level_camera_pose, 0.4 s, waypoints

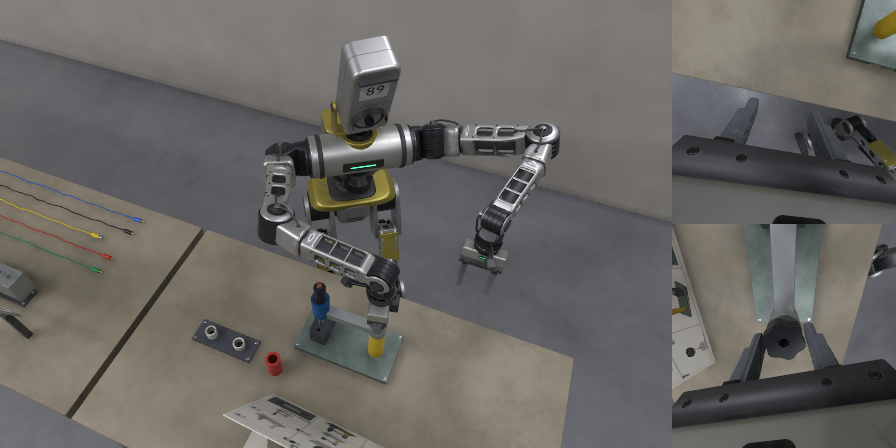R 84 1162 595, 0 100 0, 18 0 98, 49. L 349 1195 714, -13 94 -32, -92 0 39, 62. Base. Camera 1367, -2 79 61, 100 2 0
R521790399500600500518500598049 L587799429487594468408500539062 B500500500

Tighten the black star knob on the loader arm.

R521790399500600499504501600064
